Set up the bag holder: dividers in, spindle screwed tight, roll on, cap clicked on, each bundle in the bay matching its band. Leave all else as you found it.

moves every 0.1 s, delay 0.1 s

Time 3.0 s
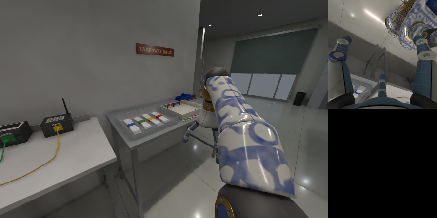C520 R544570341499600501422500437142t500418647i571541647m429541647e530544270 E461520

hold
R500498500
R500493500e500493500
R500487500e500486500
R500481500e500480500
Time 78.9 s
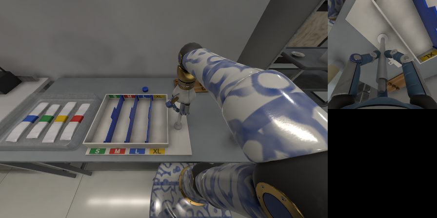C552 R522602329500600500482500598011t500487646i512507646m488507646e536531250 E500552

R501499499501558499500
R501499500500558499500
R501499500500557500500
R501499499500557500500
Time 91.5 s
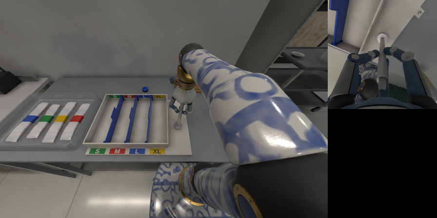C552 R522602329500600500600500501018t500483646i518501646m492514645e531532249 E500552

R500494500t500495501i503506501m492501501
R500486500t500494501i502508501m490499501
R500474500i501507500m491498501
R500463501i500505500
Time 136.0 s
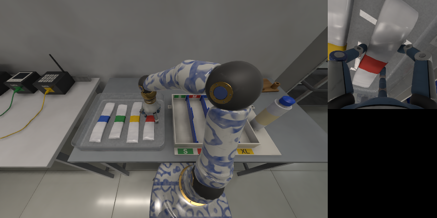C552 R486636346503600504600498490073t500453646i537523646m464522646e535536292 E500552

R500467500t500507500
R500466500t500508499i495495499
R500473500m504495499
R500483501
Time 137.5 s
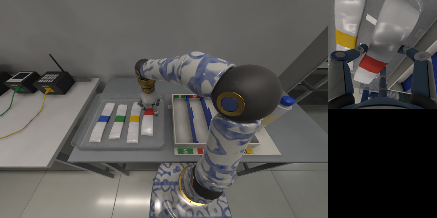C552 R486619346502600504600498491071t500454647i536523646m465523646e535534284 E500552

R509468501
R521465502501499501500
R534469503t500507499m504495499
R545478505502499500500i497496500m502496500
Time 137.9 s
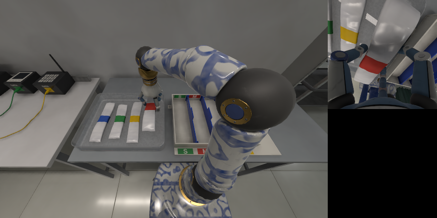C552 R492606347501600504600499491070t500454647i535523646m466522646e536532275 E500552

R550487506503499500500t500506500i498496500
R552493505503499500500t500505500i499497500m501497500
R552496505503499500500
R552497505503499499500i500497500m500497500
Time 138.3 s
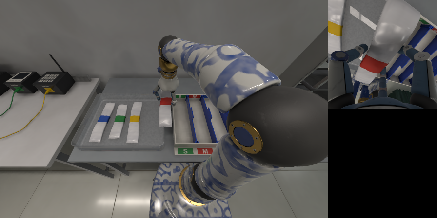C552 R512601349500600509600500493070t500454647i536523646m466522647e535531265 E500552

R552497505503499499500t500505499
R552497506503498499500i499497500
R552497506503498500500m502497499
R552500505503499500500t500506499i497496499m503496499
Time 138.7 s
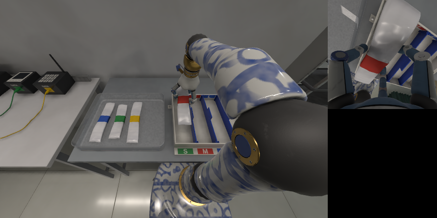C552 R534600351500599513600500495071t500454647i536523647m465522647e535531262 E500552

R551503505503499499500t500507499i496495499
R542510504502499499500m504496499
R531517503m503496499
R517518501501500500500t500506499i498496499
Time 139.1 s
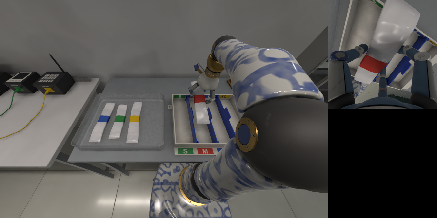C552 R553603353500599517600501497070t500454647i536523646m466522646e537531264 E500552

R507513501i498496500m502496500
R501508500m501497500
R499505500m502496500
hold
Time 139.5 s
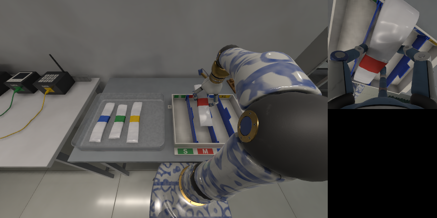C552 R557608353500598517600501497070t500454647i536523646m466522647e538531265 E500552

hold
Rm502497499
Rt500505500i499497500m501497500
R500500500
R501504500
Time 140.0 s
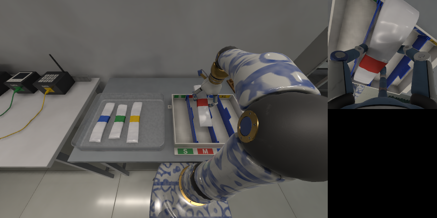C552 R556608353500598517600501497071t500454647i536523647m465523647e538531265 E500552

R501510500m501497499
R501519500
R500525501t500505499
R499526501
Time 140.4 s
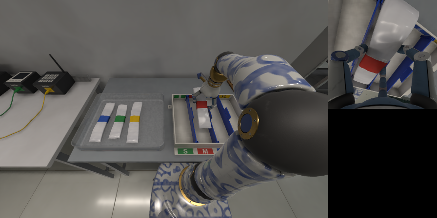C552 R557615354500598517600501497071t500454647i536523647m465523646e539531267 E500552

R498522500t500506499i497496499m503496499
R498516499t500507499i496495499m504495499
R499512499t500508499i495495499
R500508500t500507499i496495499
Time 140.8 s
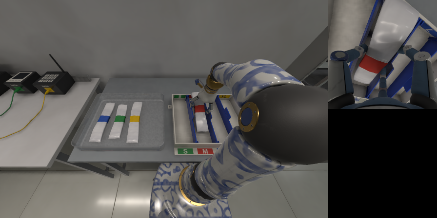C552 R556623353500598517600501497070t500454647i536523646m466522646e540531269 E500552

R500505500i497496499
Rt500506500i498496500m502496500
Rt500505500i499497500m501497500
hold
Ri499497500m501497500
Rt500505499
Rt500503499i501498500m499498500
Rt500500499i504500500m495500500
Rt500497500i507501500m492502500
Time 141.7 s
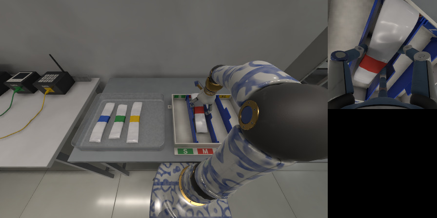C552 R556624353500598517600501497072t500454647i536524647m465522647e540531269 E500552

Rt500496500i507502500m492503500
Ri506502500m493503500
Ri502501500m497501500
hold
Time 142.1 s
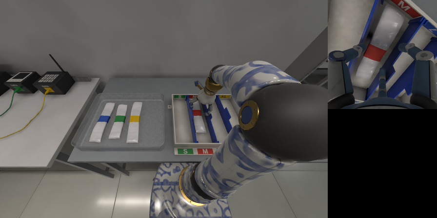C552 R556624353500598517600501497085t500450647i544525647m457525647e540531270 E500552

hold
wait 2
R500496501
R500491501t500498500i502501500m499501500
R500484502t500493500i506503500m494504500
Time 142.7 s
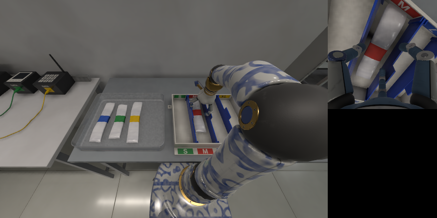C552 R556623354500598517600501497085t500449647i544525647m456525647e540531269 E500552

R500479502t500491500i508504500m492505500
R500469502
R499460502
R487461501
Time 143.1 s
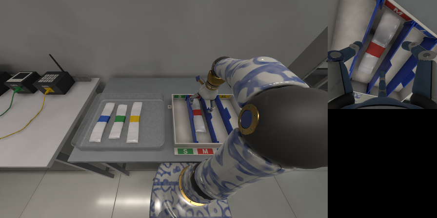C552 R556613354500598518600501497102t500441647i551529647m449530647e539531266 E500552

R470470500498500499500i501501500
R455484499
R448497498498499500500
R446504498497499500500
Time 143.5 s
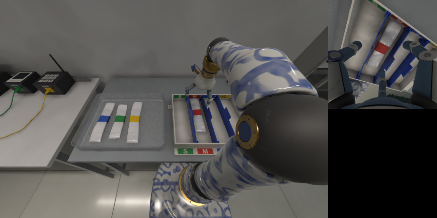C552 R542602354501599516600499497104t500440647i552530647m448530647e536531264 E500552

R445506498
R445507499498500500500
R445506498498500500500
R445506498498499500500
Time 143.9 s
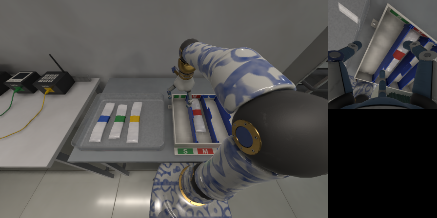C552 R519605353502599512600498497104t500440647i552530647m448530647e536531269 E500552

R444506498498499501500
R445505499498499501500e502505530
R445505499498499501500
R446506499498500501500
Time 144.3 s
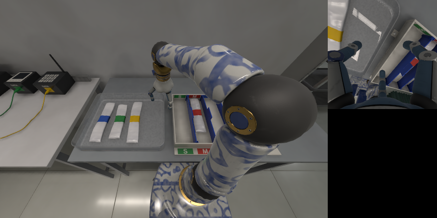C552 R496607353502600509600498499104t500440647i552530647m448530647e537533280 E500552

R445507498498500500500
R445510498498499500500
R447514498498499500500
R457520499498500501500
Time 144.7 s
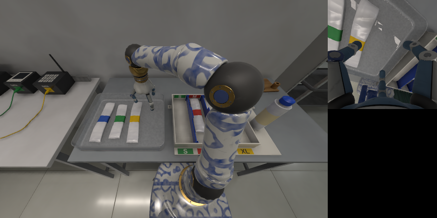C552 R473611352503600505600497499104t500440647i552530647m448530647e530539297 E500552

R468526499499500501500
R483523499
R494517499
R500510500
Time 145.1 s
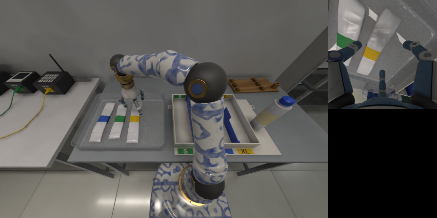C552 R462619351503600504600497499104t500440647i552530647m448530647e525543303 E500552

R500505500
R500502500
hold
hold
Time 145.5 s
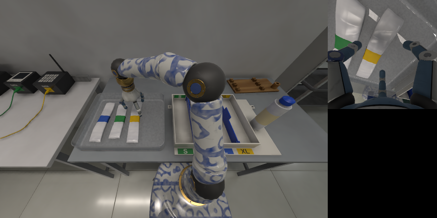C552 R462623351502600504600498499104t500440647i552530647m448530647e525543303 E500552

hold
R500505499t500501500
R500512498t500505500i495497500m505497500
R500520497500499500500t500502500i499499500m502499500e501503507
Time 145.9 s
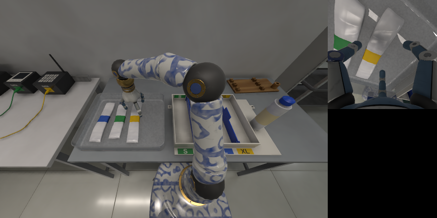C552 R462624351502600504600498499103t500441647i552530647m448530647e525543303 E500552

R500524496t500502500i497499500m503498500
R500525498t500499500i501500500m499500500
R500523499
R500518500
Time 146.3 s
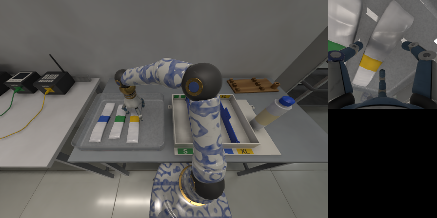C552 R462635350502600504600498500099t500443647i550528647m451528647e524545307 E500552

R500512499
R500507499
R500506500
hold
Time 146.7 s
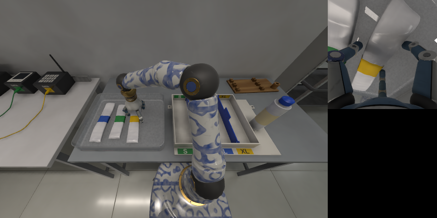C552 R461638350502600503600498500099t500442646i550528647m451529646e524546308 E500552

Rm499500501
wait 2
R500502500t500501500i499500500m502498501
R500499500t500505500i494497500m507496501
Rt500506500i493496500m508495500
